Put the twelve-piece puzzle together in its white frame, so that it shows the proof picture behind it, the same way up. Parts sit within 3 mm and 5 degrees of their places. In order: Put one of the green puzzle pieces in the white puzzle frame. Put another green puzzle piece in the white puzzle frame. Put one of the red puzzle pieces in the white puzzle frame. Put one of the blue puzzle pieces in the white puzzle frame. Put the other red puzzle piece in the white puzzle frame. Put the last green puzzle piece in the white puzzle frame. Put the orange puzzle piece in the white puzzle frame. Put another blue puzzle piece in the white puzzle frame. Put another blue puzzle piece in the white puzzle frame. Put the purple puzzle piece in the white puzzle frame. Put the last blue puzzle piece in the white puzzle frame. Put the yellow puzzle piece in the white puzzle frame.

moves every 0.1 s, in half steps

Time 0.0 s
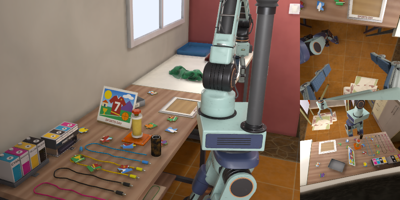C522 R613639661500600500505500600138e584521594

hold
R489504501
R473512503500502500460
R447522507500516500460
R421534509500534500460
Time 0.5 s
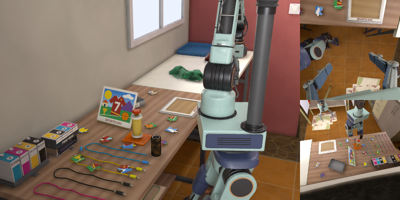C522 R605642662500600500514500599124e583521595

R404540510500550500460
R399542511500562500460
R402540510500566500462
R404540510502568501500
R406540511502572501500
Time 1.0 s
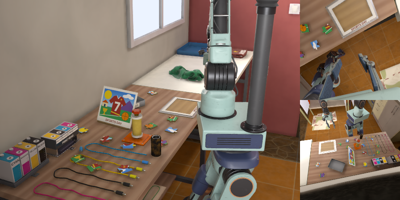C522 R579654665500600500567500575066e573523601

R411538511502572501500
R411538511502572501500
R410540510502572501500
R407542510502572501500
R407542510499572502500
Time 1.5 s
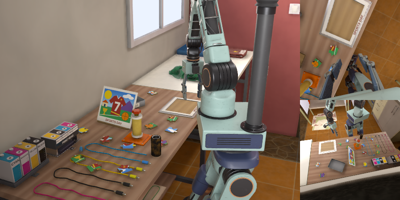C522 R555664668500600501599500517066e558528609

R406546511500570503500
R406550511502566501500
R414552508502556501500
R428554507502546501500
R454546505502530501500
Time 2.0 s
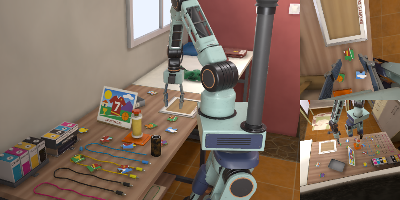C522 R533678670500600500594500465066e540538615

R473536503502514501500
R490522502
hold
hold
R500498500500500500500
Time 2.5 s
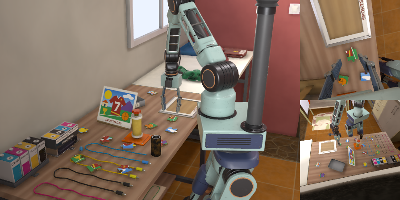C522 R530682670500600501593500462066e537542618

hold
R500500500
hold
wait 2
R504514498500502500500
R508530497
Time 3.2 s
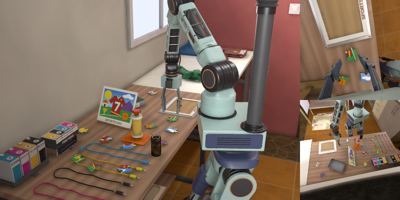C522 R531683670500600501592500462066e537542618

R511538493500502500500
R511536493500504500500
R507530495
R501528498
R500522500
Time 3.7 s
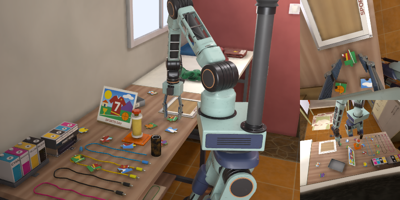C522 R533693669500600501592500460066e536547623

R500518500
R500516500
R500514500
R500508500
hold
hold
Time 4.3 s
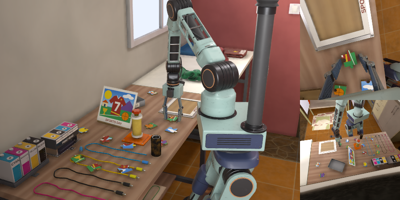C522 R533695669500600501592500460066e536550625

R499498502
R497492500500500500490
R498490499500500500477
hold
hold
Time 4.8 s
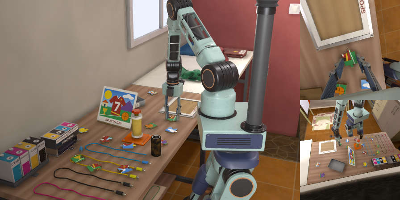C522 R532694669500600500592500460047e536549624

hold
hold
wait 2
R500482503e512486495
R505462507e516474485
R522440527e521470481
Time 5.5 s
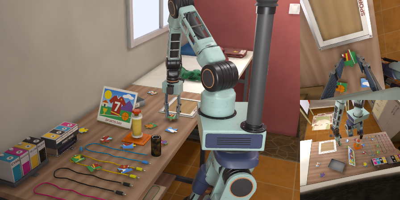C522 R533690670500600501592500460047e538546622

R539428549e529474488
R560440575
R569466588
R577488598500502500500
R575502596
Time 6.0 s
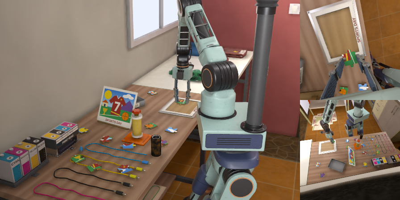C522 R548677690500600500591500459047e547547627

R558528574
R541548551
R519548527
R505534510
R502518501
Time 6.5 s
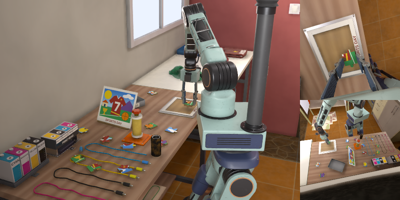C522 R558686702500600500591500459047e552558637

hold
hold
hold
R498500499
hold
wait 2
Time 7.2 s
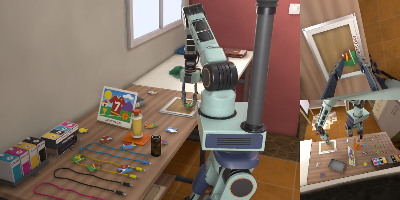C522 R558687702500600501591500459047e552559637

R503512497498500499500
R505524494498502499500
R502524494
R501514498500500500500
R500508500
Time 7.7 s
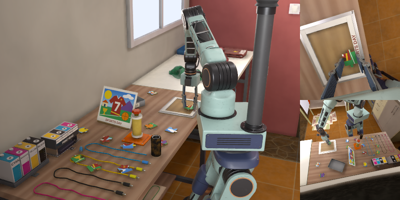C522 R559692701501600500591499458047e552561638

R500508500
hold
hold
hold
R500500500500500500518
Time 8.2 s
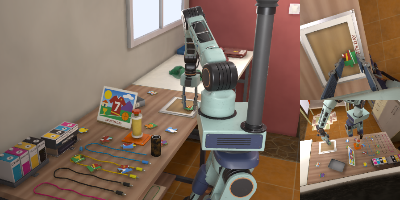C522 R558693701501600500591499458047e552562639

hold
hold
hold
hold
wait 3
R495480496
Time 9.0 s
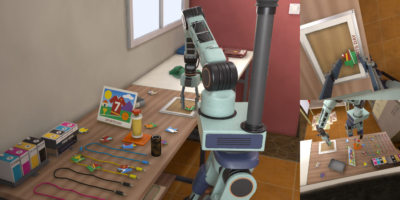C522 R558693701501600500591499458065e552562639

R489456488500498500500
R471432470500494500500
R451418450500490500500
R435416434500486500500
R425424425498484499500
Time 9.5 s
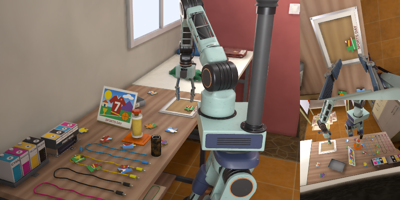C522 R551677693500600500593500463065e548546626

R420434421497482500500
R417442418497480500500
R415448414497480500500
R412454412497480500500
R411460413499478502500
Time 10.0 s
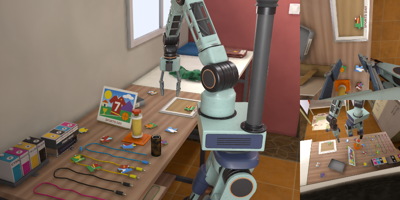C522 R527660669500600500598500482065e542531606

R410464412500476500500
R408468411498478499500
R407472409497478500500
R410478412497476500500
R408482408499476502500
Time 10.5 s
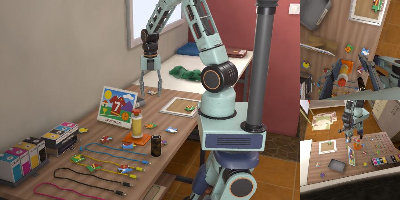C522 R502651644501600500600499504065e539524589

R408486411499476502500
R408490411499476502500
R407494409499476502500
R408500411500476500500
R408506411500476500500
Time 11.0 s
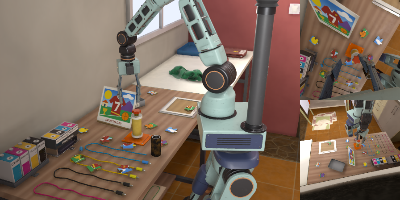C522 R477649620501600501596499527065e532524580

R407510409499478502500e459516489
R407516409499478502500
R407524409499478502500
R410532412499478502500
R411538413499478502500
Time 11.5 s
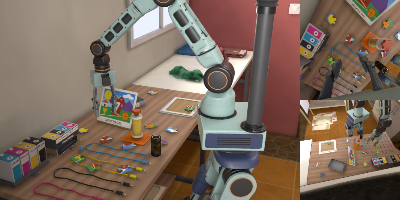C522 R452654595501600500589499546065e518530576

R414546416499480502500
R417556418500482503500
R423570426500484503500
R431582433500484503500
R446586449499486502500
